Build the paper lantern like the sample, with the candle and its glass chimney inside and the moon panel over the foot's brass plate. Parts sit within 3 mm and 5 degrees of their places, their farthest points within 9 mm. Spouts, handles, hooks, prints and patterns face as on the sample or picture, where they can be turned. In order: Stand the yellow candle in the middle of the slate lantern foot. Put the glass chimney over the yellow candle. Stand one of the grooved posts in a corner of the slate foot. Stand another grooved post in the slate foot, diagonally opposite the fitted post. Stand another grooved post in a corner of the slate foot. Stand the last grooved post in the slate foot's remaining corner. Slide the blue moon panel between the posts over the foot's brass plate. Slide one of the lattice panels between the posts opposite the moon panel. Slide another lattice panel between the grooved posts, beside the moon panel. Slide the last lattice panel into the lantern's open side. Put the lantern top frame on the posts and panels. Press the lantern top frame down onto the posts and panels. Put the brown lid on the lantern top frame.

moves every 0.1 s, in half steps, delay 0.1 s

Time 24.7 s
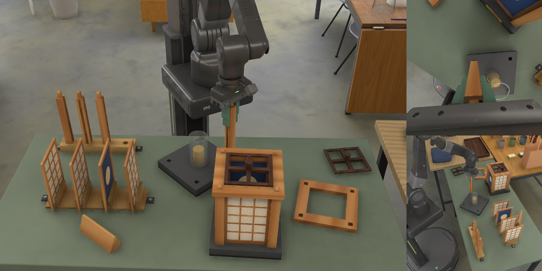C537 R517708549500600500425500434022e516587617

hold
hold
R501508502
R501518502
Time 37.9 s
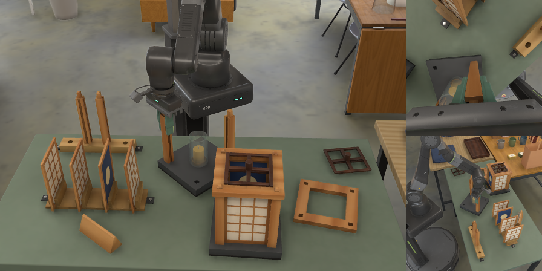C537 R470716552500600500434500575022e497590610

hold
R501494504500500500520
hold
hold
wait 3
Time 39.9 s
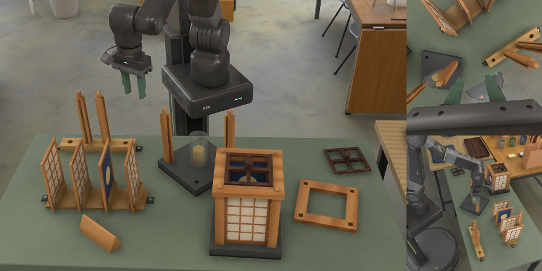C537 R446690561500600500414501551042e493584627

R400502542500466500500
R400500542500466500500
R401500543501468502500
R403502543501468502500
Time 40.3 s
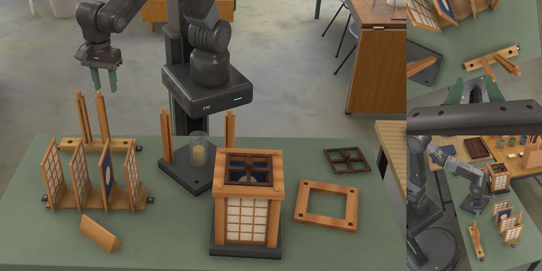C537 R424690570501600500404501528042e484586625

R408502539501470502500
R424506531501476502500
R449510522501482502500
R474508511501490502500
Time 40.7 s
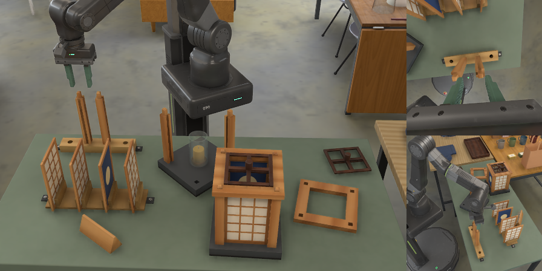C537 R405691577501600500400501508042e474589624

hold
hold
hold
hold
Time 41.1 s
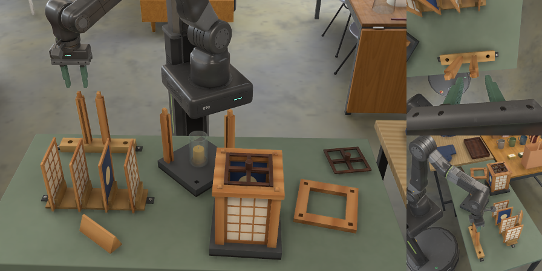C537 R403692578500600500400500505042e471590623

hold
hold
R504498499
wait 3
R503524501
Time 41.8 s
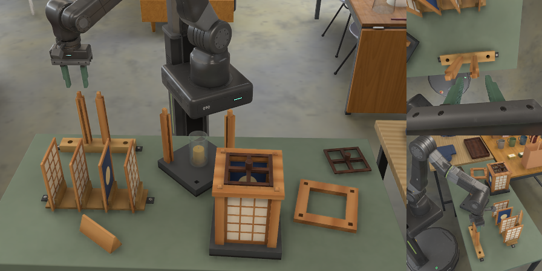C537 R403692578500600500400500505042e471590623

R503548501
R502556499
R503558501
R503576501
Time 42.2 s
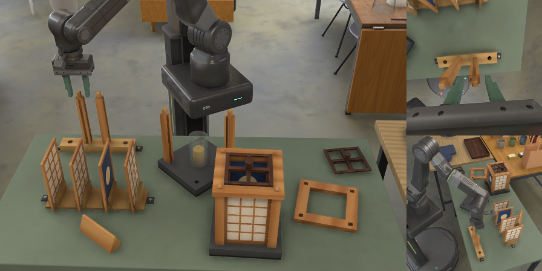C537 R403702578500600500400500505042e469592620

R501588502500502500460
R500560500500502500460
R503524501498500501460
hold
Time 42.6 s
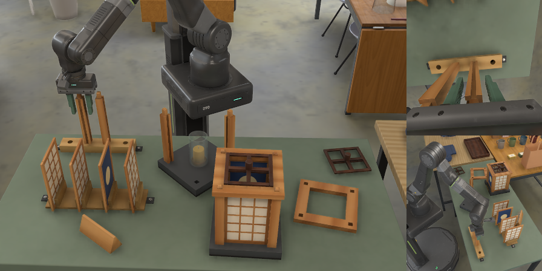C537 R403717578500600500400500506042e463597614

hold
R500498500500500500478
hold
hold
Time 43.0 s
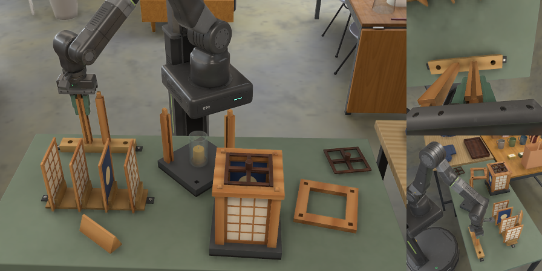C537 R403717578500600500400500506022e463597614

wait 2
R503476501
R503452501
R504432501500506500500
R506420500500510500500
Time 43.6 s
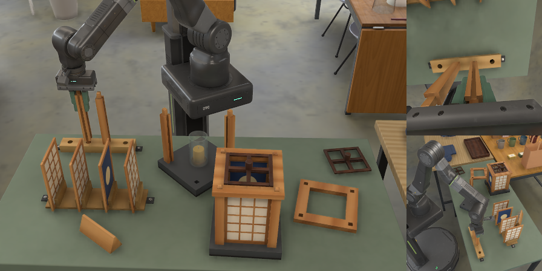C537 R403712578500600500400500506022e465595616

R508406499500512500500
R511396500500514500500
R513394502500516500500
R513394502500516500500
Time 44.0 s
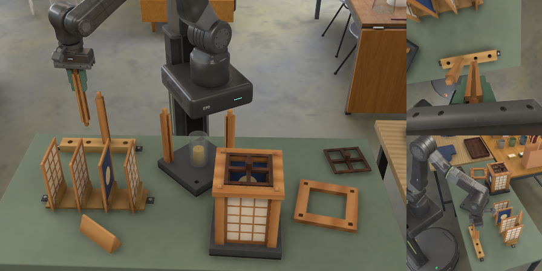C537 R404692578500600499401500515022e473589624

R513394500500516500500
R515394499502516499500
R534404499502516499500
R556420497500516500500
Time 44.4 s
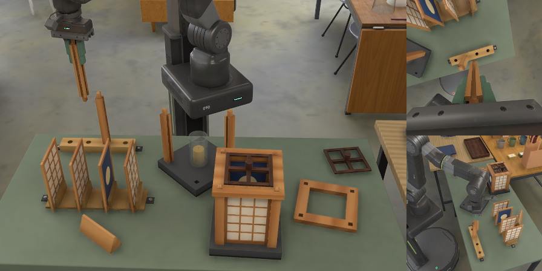C537 R407669578500600500404500527022e480585630

R582450497500516500500
R598482495499516498500
R602514496499516498500
R598536495500516500500
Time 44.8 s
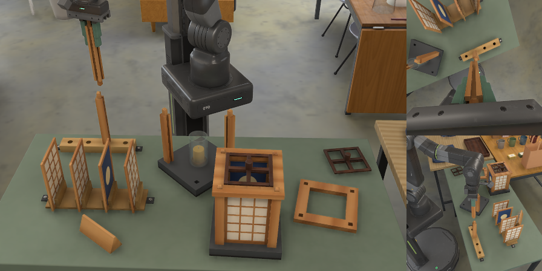C537 R423657577500600500408500539022e491582638

R594552495500514500500
R592558495499514498500
R590560496499516498500
R588560497500516500500
